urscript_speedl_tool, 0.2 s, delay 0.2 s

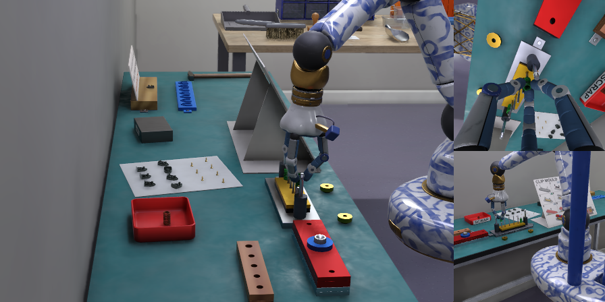R 155 528 1351, -5 100 0, -100 -5 -1, 8, tips 0 -16 147, 8 5 147, -9 5 148. Base. Camera 623, 1 34 94, 100 -2 0

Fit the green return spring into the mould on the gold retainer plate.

speedl(in_tool([-0.005, 0.002, 0.024, 0.00, 0.00, 0.00]), a=5)
rq_move(255)
set_thumb([0.000, 0.000, 0.000])
set_index([0.000, 0.000, 0.000])
set_middle([0.000, 0.000, 0.000])
set_base([0.000, 0.000, 0.00])
